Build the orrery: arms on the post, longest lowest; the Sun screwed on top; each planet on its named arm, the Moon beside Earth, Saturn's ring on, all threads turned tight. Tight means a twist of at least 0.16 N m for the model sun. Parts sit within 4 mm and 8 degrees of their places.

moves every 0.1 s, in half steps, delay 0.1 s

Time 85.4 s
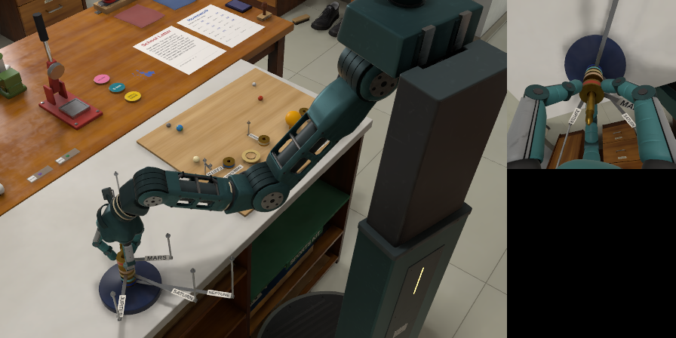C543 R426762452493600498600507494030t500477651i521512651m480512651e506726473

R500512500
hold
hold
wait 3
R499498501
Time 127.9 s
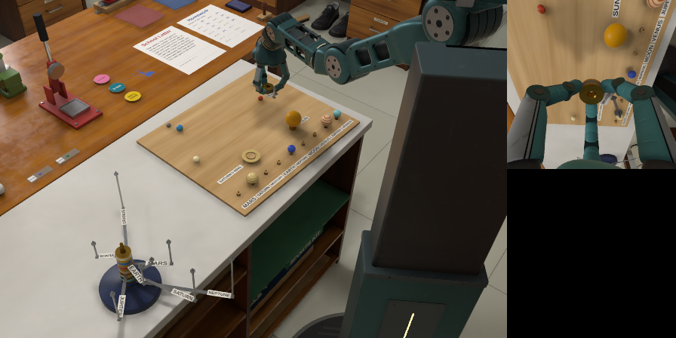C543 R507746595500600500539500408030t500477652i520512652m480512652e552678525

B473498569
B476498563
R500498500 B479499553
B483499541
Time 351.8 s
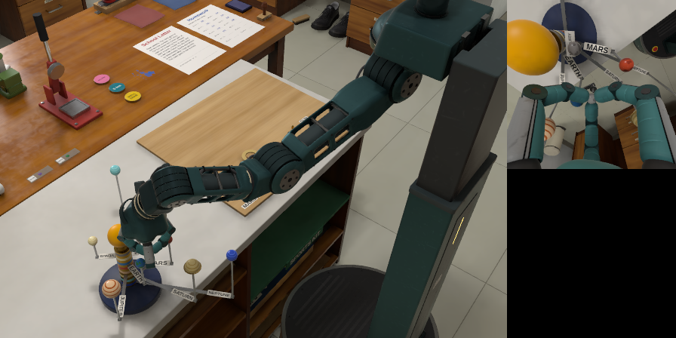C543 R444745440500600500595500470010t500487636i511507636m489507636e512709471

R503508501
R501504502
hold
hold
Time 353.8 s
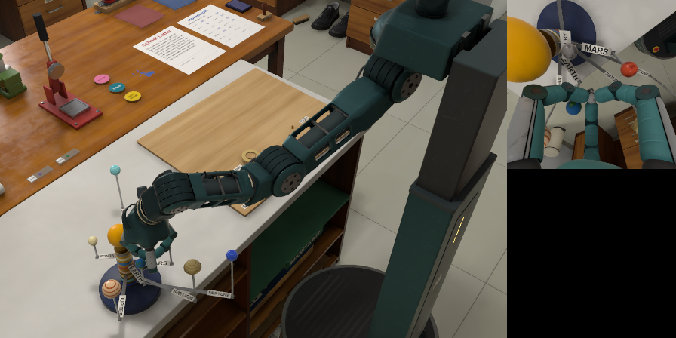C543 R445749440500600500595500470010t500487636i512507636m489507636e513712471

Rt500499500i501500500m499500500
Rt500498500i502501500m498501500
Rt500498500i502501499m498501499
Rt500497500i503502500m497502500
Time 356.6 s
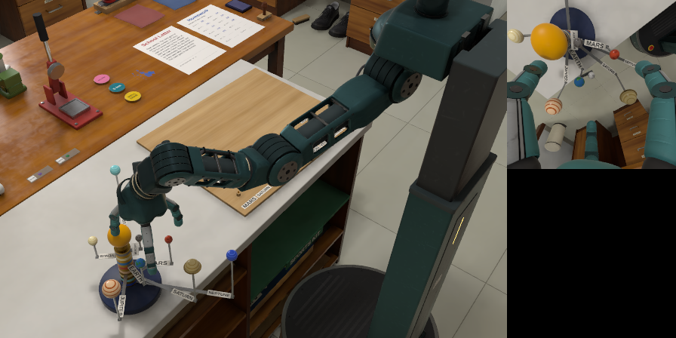C543 R445731440500600500595500470140t500421654i568539654m432539654e510702469

hold
R499498503t500499500i501500500m500500499
R498492513500502500500t500514500i495497500m506497500
R495488530500504500500t500514500i490494500m510494500
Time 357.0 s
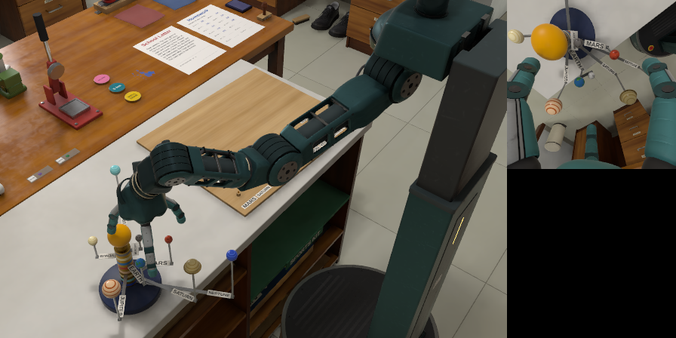C543 R445731440500600500595500469148t500416653i572542653m428541652e510702469

R493496558500508500500i491495499m511494500
R492508586500514500500t500505499i491495499m510494500
R491518602500518500500t500504500i491495500m510494500
R493522606500518500500t500505500i489494500m510494500
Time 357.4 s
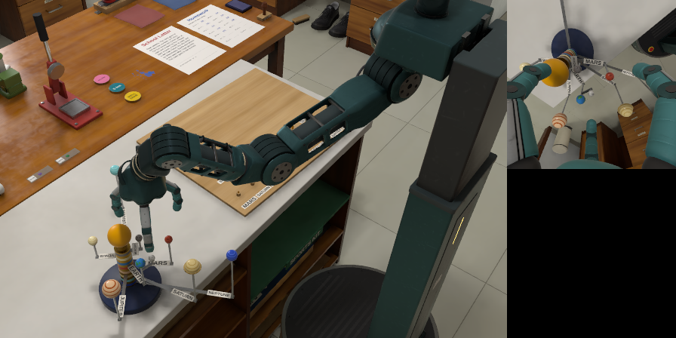C543 R443731454499600499592500462121t500431653i560535652m441534652e508707475

R500522606500516500500t500506500i489494500m510494500
R505522606502516499500t500507500i490494500m510494500
R510524604501518497500t500508500i490494500m510494500
R513526604501518497500t500508500i490494500m510494500
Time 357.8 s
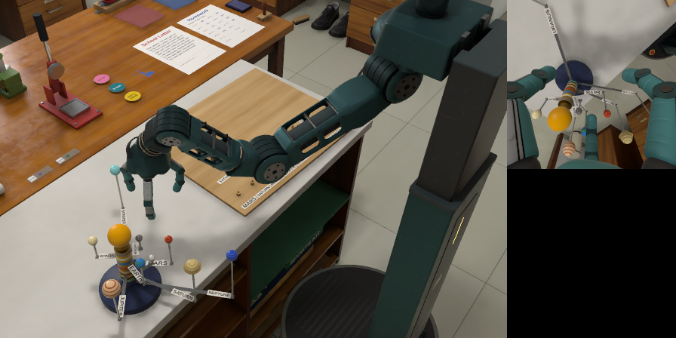C543 R443736477499600499587500450097t500439653i547527652m454527652e507718487

R516528602502518499500t500508500i491495500m504498500
R521528602502520499500t500508500i496498500m504497500
R526528599500520500500t500509500i497498500m503498500
R531528599500518500500t500502500i499499500m501499500
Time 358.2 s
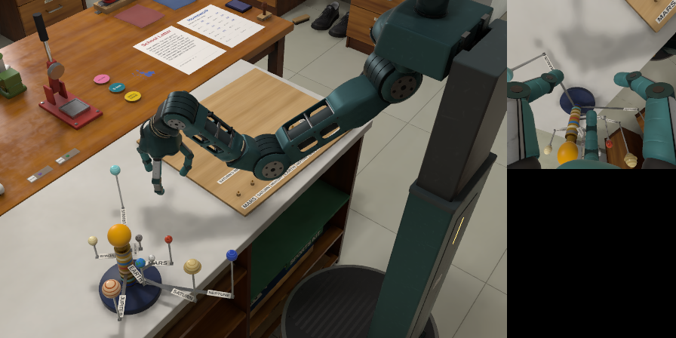C543 R447742500500600499579500438078t500449653i539522652m461523653e508727499

R536530597502518499500t500504500i491495499m507496499
R539530595502520499500i499499500m501499500
R545532592500520500500t500505500
R548532590500520500500i499499500m502499500
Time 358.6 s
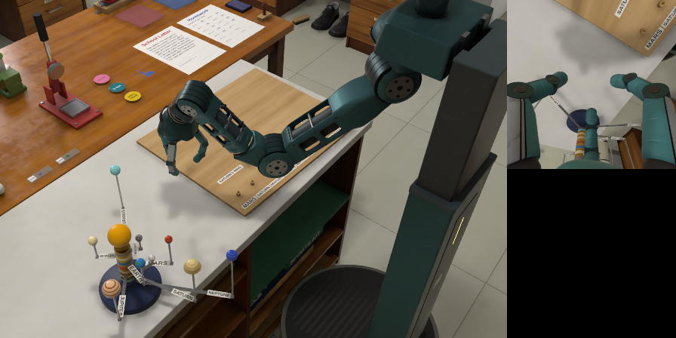C543 R455748520499600499569500428068t500454653i534520652m465520652e513737511

R552534588502520499500t500503500i502501500m499500500
R557534585501520497500
R561536581501520497500i502501500
R564538577500520500500
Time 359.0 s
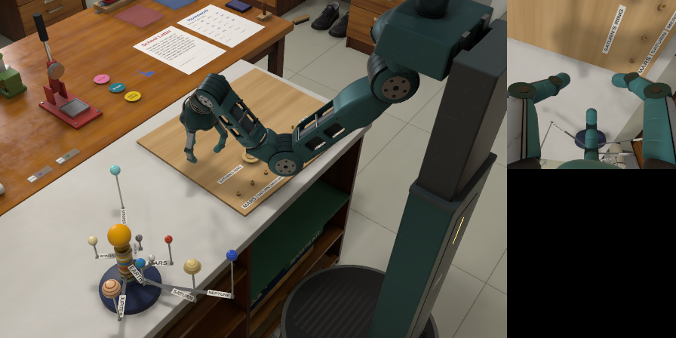C543 R467756539500600499557500418068t500457653i536521652m464521652e521745521

R568540572500522500500
R571542569502522499500
R572542562502520499500
R570544555502520499500
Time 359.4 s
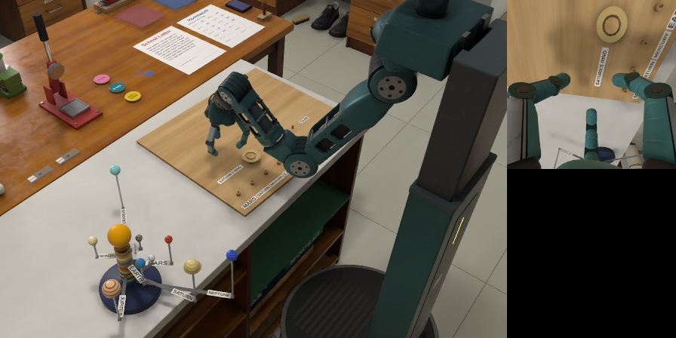C543 R482764555499600500544500410068t500457653i536521652m464521652e533753528

R566544546501518497500
R557540538499516498500
R544536527500512500500
R534534518502510499500
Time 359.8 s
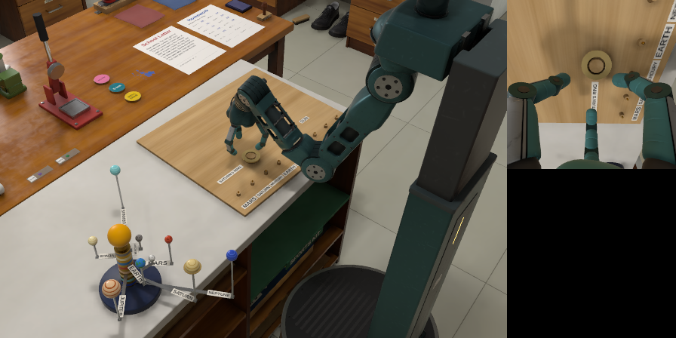C543 R496773564500600499532499405068t500457653i536521652m464521652e546759530

R522528511502506499500
R512522505
R504512503500502500500
hold
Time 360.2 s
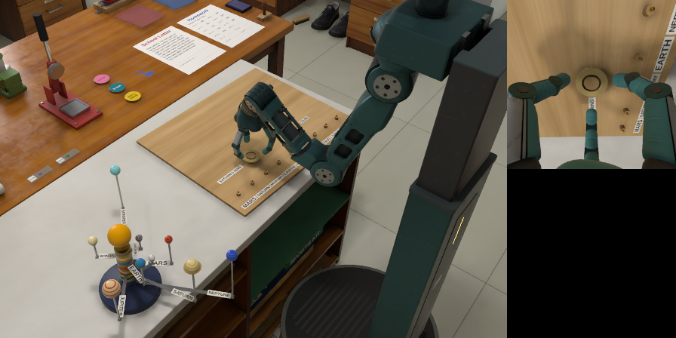C543 R500779566500600500528500404068t500457653i536521652m464521652e552762529

hold
hold
R500512500
R502522499
R502528499500498500500
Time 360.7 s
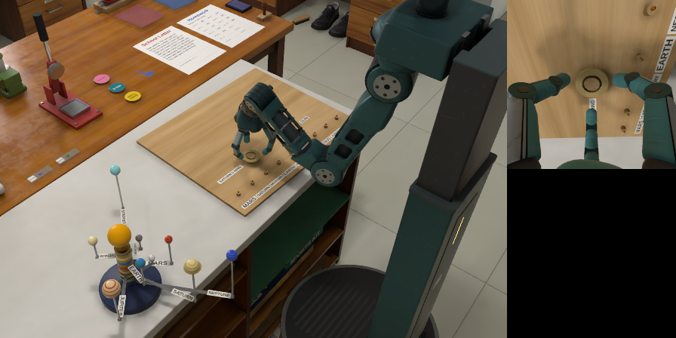C543 R500780567500600500527500404068t500457653i536521652m464521652e553762529

R500526500
R500520500
R500514500
hold
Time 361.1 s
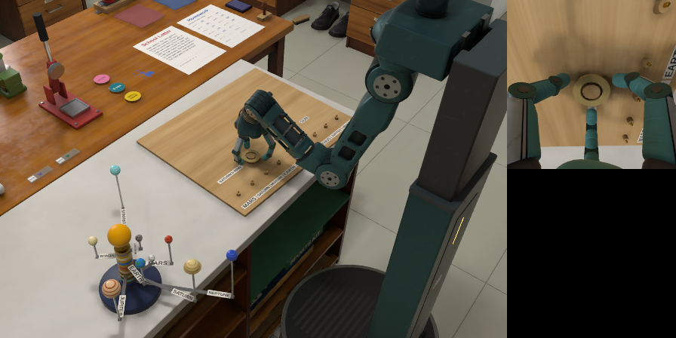C543 R500785566500600500528500404068t500457653i536521652m464521652e556763527

hold
hold
R500500500t500506500i495497500m505497500
Rt500511500i491495500m509495500
Rt500504499i496498499m504498499
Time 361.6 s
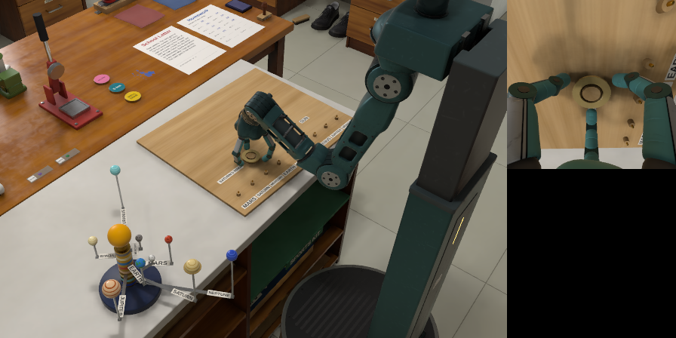C543 R500786566500600500528500404066t500459653i536521652m465520652e556763527

Rt500502500i499500500m501500500
Rt500503500i498499500m502499500
Rt500507499i493496499m507496499
Rt500509497i489494497m511494497
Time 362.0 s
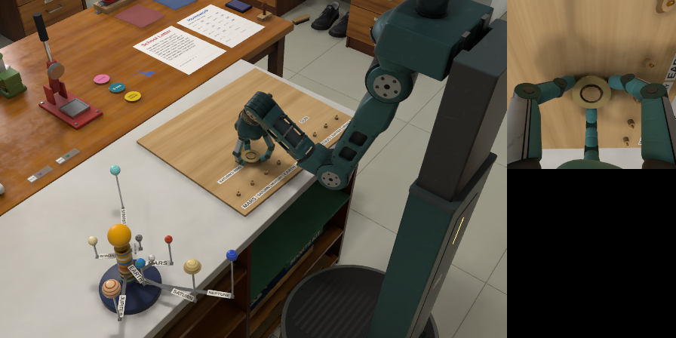C543 R500786566500600500528500404055t500465653i531518652m469518652e556763527

hold
hold
Rt500507498
hold
